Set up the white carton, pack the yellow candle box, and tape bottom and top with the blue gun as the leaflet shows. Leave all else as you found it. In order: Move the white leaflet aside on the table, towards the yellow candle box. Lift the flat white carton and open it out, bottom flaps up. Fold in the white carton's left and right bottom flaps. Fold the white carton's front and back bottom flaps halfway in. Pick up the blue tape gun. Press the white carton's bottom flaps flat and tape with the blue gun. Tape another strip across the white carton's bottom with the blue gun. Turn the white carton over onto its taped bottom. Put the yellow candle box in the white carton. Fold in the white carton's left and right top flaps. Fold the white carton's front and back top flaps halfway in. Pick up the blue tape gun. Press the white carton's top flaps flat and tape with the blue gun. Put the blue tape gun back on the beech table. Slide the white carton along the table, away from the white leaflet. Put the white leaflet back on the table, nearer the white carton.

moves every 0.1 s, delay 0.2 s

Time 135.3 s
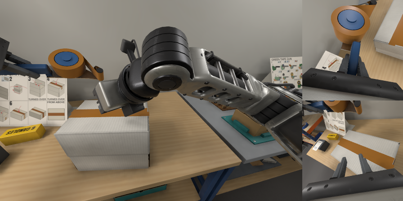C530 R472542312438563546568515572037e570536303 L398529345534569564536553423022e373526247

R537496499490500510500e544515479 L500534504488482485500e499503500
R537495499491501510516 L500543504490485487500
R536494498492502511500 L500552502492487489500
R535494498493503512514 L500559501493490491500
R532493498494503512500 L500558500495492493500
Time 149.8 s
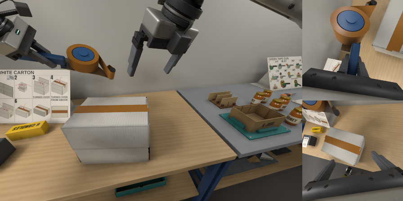C530 R495521325460585534578512562110e581503291 L411518353523575562508562422022e382513260

R471499508505492503500 L518462497511520520500
R471498507506491503500 L518461496511520521500e512480503
R471498506506491503500 L519460495511519521500e513479502
R472499506506492503500 L520460494510519522500e515480503
R472499506506493503500 L519461494510519522500e516480503
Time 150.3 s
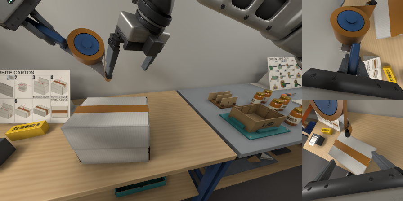C530 R480521328451580535567509574110e573504295 L420500352518573566458567438022e387505264

R473499506506493503500 L519461493509518523500e518479502
R475499505505493503500 L519461491509518523500e519479501
R479499504505494502500 L519463491508517522500e518480500
R481499503505495502500 L517467492507515520500e518482500
R483499503504496502500 L516470493506513518500e517484499
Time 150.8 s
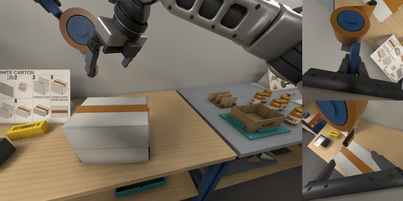C530 R465520331442573535555504583110e563506297 L430479349511568573415545471022e397493265

R486499503503496501500 L514475493505511515500e515487498
R492499501 L508485496503507508500
R497500500501499501500 L502494498
hold
L501500500500500500500
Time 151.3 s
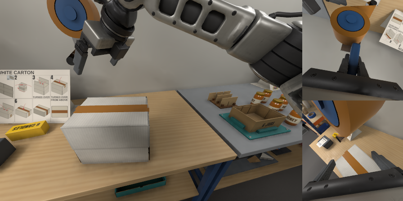C530 R457520333438570535549500587110e557507298 L437465345507564577402517495022e405485265

hold
R500500499
hold
L500500499
hold
hold
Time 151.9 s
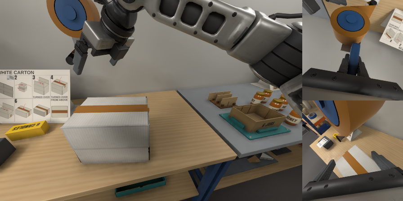C530 R457520333437569535549500587110e558507298 L438466346507564577402517495022e406485265

hold
R500519487500500500460 L520501503500500501500
R499537476500500500460 L541504506500500504500
R501538477500502501460 L552505507500500506500
R501529483501504502460 L550505506500500506500e532489509
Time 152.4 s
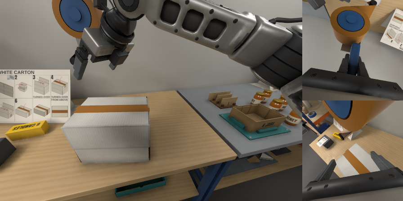C530 R457528328437569535549500587075e561510299 L446467347505564577401514495022e410484268

R500525486501504502460e506502500 L547505506500500505500e534489507
R501524487501504501462 L547504506500500506500
R501524487501505501500 L549504506500500506500
R501524487501505502500 L548506506500500506500
R501519492501504502500 L543509504500500505500
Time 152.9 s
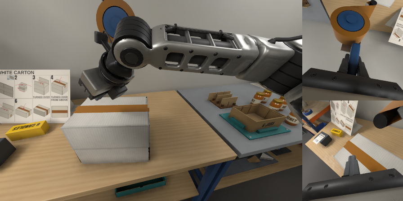C530 R457542320438567542556500583000e563513300 L472470351497565576400502495022e430479273

R501514496501504502500 L539513502500500504500
R500512498502505502500 L534518499500500503500e521501502
R500512498502505501500 L530521496500500503500
R500512498501504501500 L528522495500500503500
R500511499501504502500 L527523495500500503500
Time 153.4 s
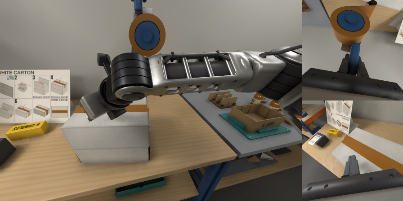C530 R458550317439563548562500578000e563515301 L491478352492564576400495494022e444479275

R500512499502505502500 L528524496500501503500
R500512498502505502500 L528523495500500503500
R500511498502504501500 L528523495500500503500
R501512498501504501500e495503501 L528524494499500503500
R501513499 L524527492499500504500e518505500
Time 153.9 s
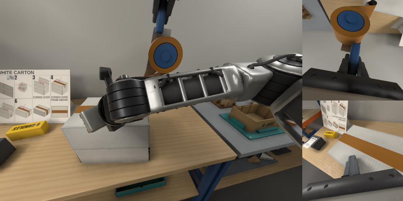C530 R458556317441559555568500573000e561519302 L507491350489564576401489495022e452482278

L520529489500500505500e513503499
L518530487500500505500e512504500
L517531487499500504500e512506501
L513533488499500504500e509506502
L507535489500500504500e504506504
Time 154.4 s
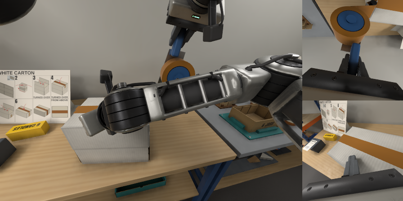C530 R458556316441556558570500571000e560519303 L520508344483563576402480495022e462485279

L500533493500500503500e499506506
L495528497e494505506
L489516500e489501505
L486505501e486498502
L484498500e484496500
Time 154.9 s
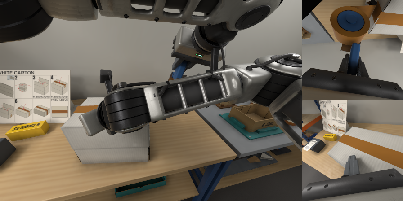C530 R458555316441556558570500571000e560519303 L521524341480562576403476495022e462488282

L484497500e485496500
L487498500e492497499
hold
hold
hold
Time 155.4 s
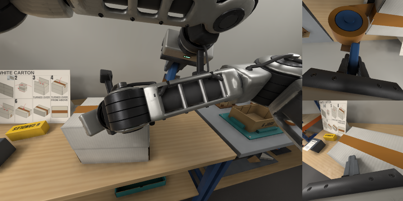C530 R458555316441556558570500571000e560519303 L515523340483562576402479495023e454487282

L496494501
L496489501
L496485501
L497483501
L498482501
L499483501
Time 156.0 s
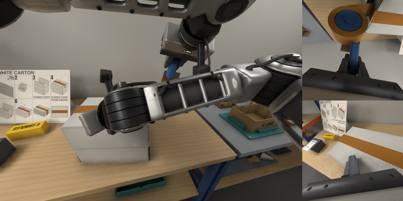C530 R458555316441556558570500571000e560519302 L515520340483563576402479495023e454486282

L499483501500500502500
L499483501500500501500
L497485500500500499500
L494488500500500497500
L488492501500500496500
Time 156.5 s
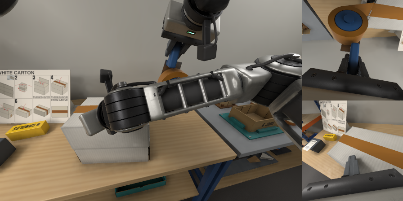C530 R458555316441556558570500571000e560519302 L515511341482563576402479495023e455484280

L484495501500500496500e482495498
L483498500500500496500
L483500500500500496500
L483501500500500495500
L482502501500500495500
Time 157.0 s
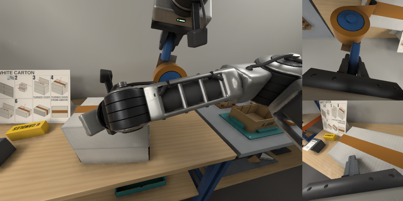C530 R458555316441556558570500571000e560519303 L509507340487563576401486495022e447482279

L483504501500500496500
L486506502499500497500
L492506502499500498500
hold
hold
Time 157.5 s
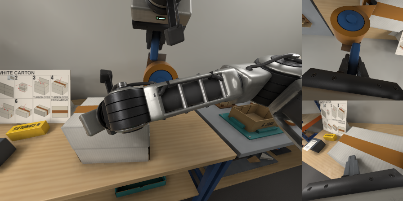C530 R458555317441556558570500571000e560519303 L500506340491564577400492495022e436483279

hold
L487506502499500495500
L476505502500500492500
L470505502499500491500e464506496
L470505502499500492500e465507494
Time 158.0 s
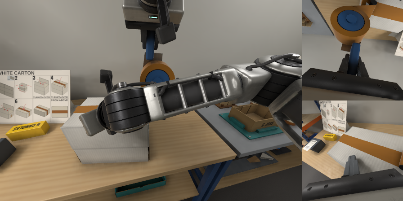C530 R458555316441556558570500571000e559519303 L496506339493564577400496495022e433483279

L465506502499499491500e459512492
L458506502500500490500e453517490
L454507501500500489500e450521487
L453508501499500490500e453524485
L454509501499500491500e456526482
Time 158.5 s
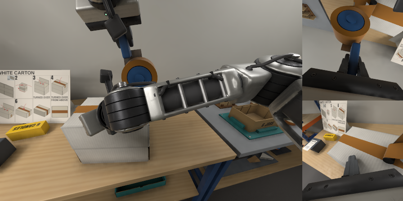C530 R458555316441556558570500571000e560519303 L478505338505563578401514495022e412488274

L454510501499500491500e460528480
L454511501499500491500e463529478
L454512502499500491500
L455513502499500491500
L455513501499500492500
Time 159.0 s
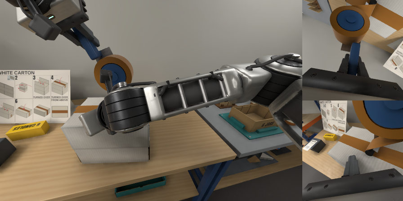C530 R458556316441556558570500571000e560519303 L454506337519559578407536496022e388502263

L455514501499500493500
L455514501499500493500
L455515501498500492500
L455515501499500492500
L456515501499500493500
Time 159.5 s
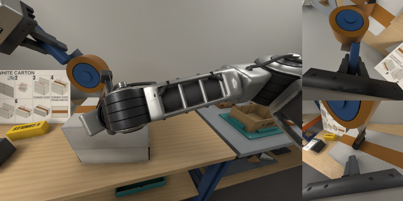C530 R458556316441556558570500571000e560519303 L431509336532552579417555497022e375519248

L457516501499499493500
L457517501499499492500
L458516501499500493500
L463514501499500495500
L469512501499500496500
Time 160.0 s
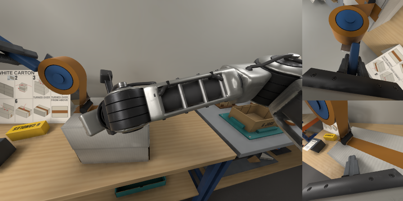C530 R458556316441556558570500571000e560519303 L408515335542544579431572497023e370531235

L472511501499500495500
L472512501500500494500
L473520501500500491500
L476529501500500487500
L484527501501499484500
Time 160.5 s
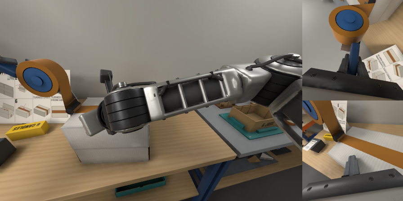C530 R458555316441556558570500571000e560519303 L391523334549537579443582497022e370536227

Re499503501 L490521500501499485500e501510490
L498509501500500490500
L506498502500500493500
L511492502
L512491501
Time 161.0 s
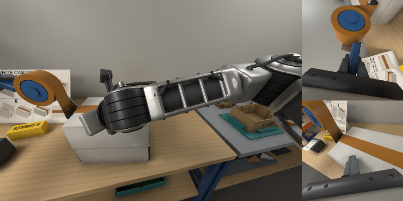C530 R458555316441556558570500571000e560519302 L386531334554527580459591498023e370539223

L509493501
hold
hold
hold
L499504501500501492500
L494510501500501488500
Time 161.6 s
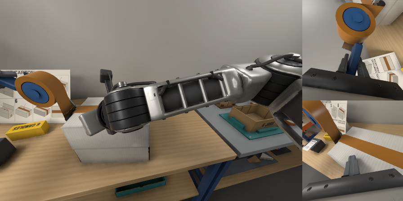C530 R458555316441556558570500571000e560519303 L388530334554527580458591498025e370539223

L492513501500500486500
L492512500500500486500
L491513500501500486500
Re498503501 L492514501500501486500e501510500
L495513501500501490500e501513502
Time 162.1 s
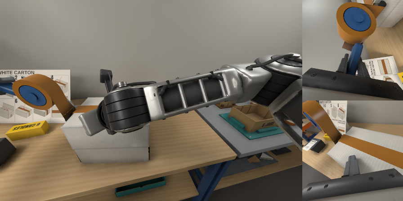C530 R458555316441556558570500571000e560519302 L384536333557516580474597499025e370540221

L500509501e501512502
L502510501e501510501
L502510501e502512499
L502512501e502513500
L502511501e502512500
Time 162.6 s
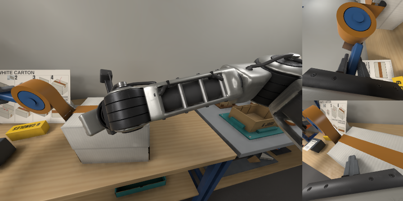C530 R458555316441556558570500571000e560519303 L382542333559511580483599499025e371545221

L502511501e502512501
L502510501e503513500
L502506501
L502502500
hold
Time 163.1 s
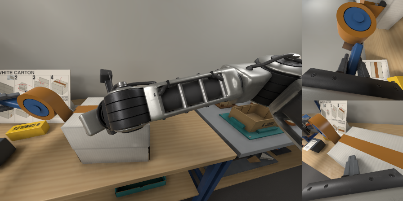C530 R458555316441556558570500571000e560519303 L382549334559511580483599499025e372552222

hold
L509488501499500504500
L516478501499500511500
L520472501499501515500
L521474502499501515500
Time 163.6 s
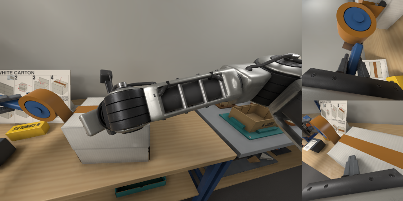C530 R458556316441556558570500571000e560519302 L383549333558513580479598499025e372552221

L520476502499500514500
L519479501500500514500
L517482501500500514500
L516485502500500513500
L517485502499501513500
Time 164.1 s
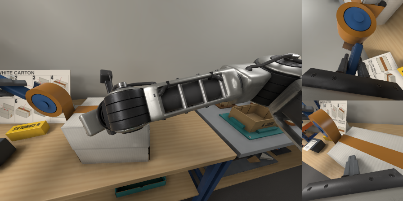C530 R458556316441556558570500571000e560519303 L392536334551533580449586497025e370544224

L519484501499501514500
L521484501499500515500
L520486501500500513500
L513491501500500507500
L503498501
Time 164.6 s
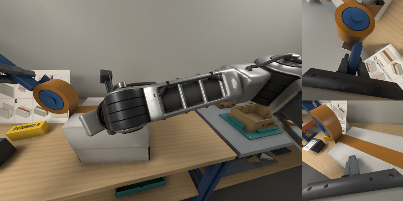C530 R458556316441556559570500571000e560519303 L402528335539548579426567496024e370536229

L487503501500501495500
L475502500500501494500
L479488500500500498500
L492472501500499501490
L499461501500500501490
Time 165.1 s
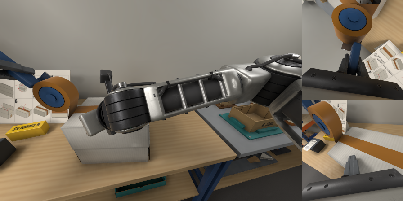C530 R458556316441556558570500571000e560519303 L399526334537549579423564496022e370534230

L498459501500500500490
L497465501
L498473501
L499485501
hold
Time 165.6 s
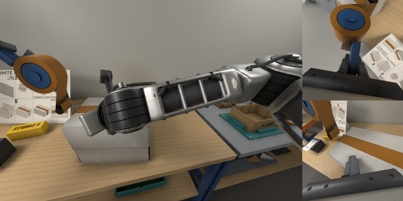C530 R458556316441556559570500571000e560519303 L397507334536550579422562496022e371524236

hold
L500500501
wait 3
L499500502
hold
hold
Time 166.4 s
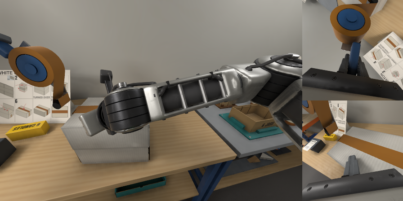C530 R458556316441556558570500571000e560519303 L397504334536550579422562496022e371523236

hold
R501503500 L501498512498495491500
R501493500 L503497524495490483500
R500483501 L504500532493488479500
R500476500 L505503534493486477500e506486514
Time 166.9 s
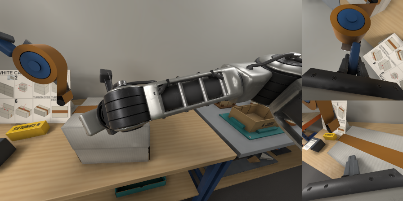C530 R458555316442558558571500571000e560519302 L398504338536549580427568491022e372523237

R502477500499500500500 L505511537492484474500e507486516
R505480501498500501510 L504518539491483473500
R510484501496500502500 L503529536489483472500
R515487501494500503518 L503537531487483472500
R523492501491499505500 L503545524485483473500
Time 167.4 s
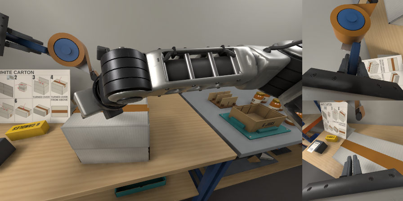C530 R460543316442560555571503571010e563513300 L400512360533545583476589461022e376516248

R530495501489499506519e540511495 L502550518484483474500
R536496502488499508500e546512490 L501554510484484475500
R540497501487499510520 L500555502483484475500
R543496501487499511500 L499556494481484476500
R545496500488500512519 L499555489480484477500
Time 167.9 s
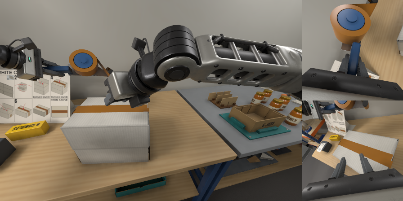C530 R477540317433561542567527569062e585519296 L400540368531554578533571438022e377519254

R545495500490501512500 L499554483480483478500
R544494499492502512516 L499551478480483479500
R541494499493502512500 L499546475480484481500
R538495499494502511513 L499541474481485483500e495514493
R534495499496503509500 L500535476484487486500e495514492
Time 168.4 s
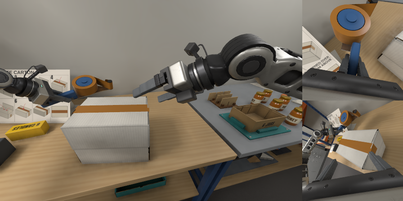C530 R501537318421551533559553560097e610532280 L400569359532570564573525436022e375525252

R528497499498503508500 L500531478486489489500
R515510498501501505500 L500531487492493493500
R504524499504500501500 L499536496
R498531499506500500500 L498538500502500500500
R497531499507500500500e504508492 L498536501
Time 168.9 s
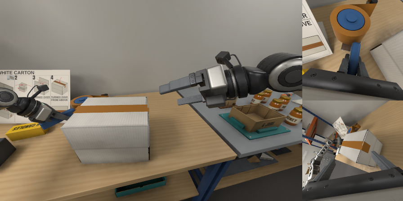C530 R512540317416542534555561558110e620538267 L399588350534577554585499448022e374530251

R498531498507500500500 L499526500
R498531499507500500500 L500516500
R498531498507500500500 L500509500
R498531498507500500500 L500509500
R498531498507500500500
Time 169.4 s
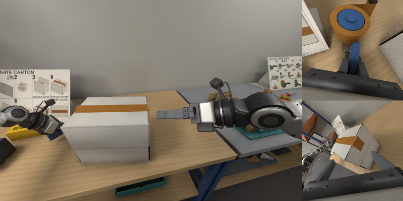C530 R511556317416538539554553565110e622542264 L399601351534577554585500447022e375533253

R498528499506500501500 L500500500
R499517499504500500500
R500506500
hold
hold
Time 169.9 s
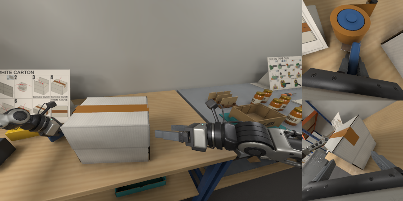C530 R510568316416533543554547570110e622549262 L399604351534577554585500447022e375534254

hold
L501499500502500499500
hold
L500498500
R500499500
L500498500
hold
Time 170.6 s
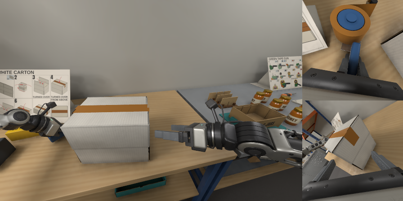C530 R510568316416533543554547570110e622549262 L399604351534577555585500447022e375534254

hold
L500498500501500500504
hold
L501499500500500500511
hold
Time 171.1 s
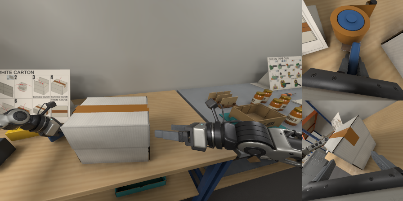C530 R510568316416533543554547570110e622549262 L399603351534577555585500447022e375534254

L500502499
hold
L500501499500500500517
hold
hold
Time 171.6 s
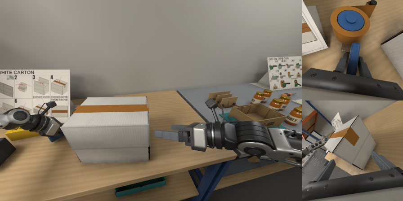C530 R510568316416533543554547570110e622549262 L399603351534577555585500447050e375534254

hold
L498491497
L495475492
L493462489500500500507
L493457489
L494456491500500500512
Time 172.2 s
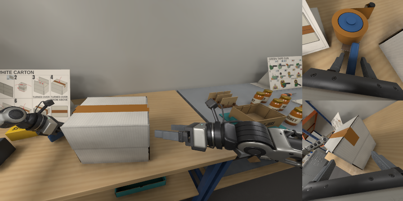C530 R510568316416533543554547570110e622549262 L398596348534577555585500447050e373533248

L495454492
L496456492500500499506
L499460492499500497500
L504465490498500494507
L509468486498500490500
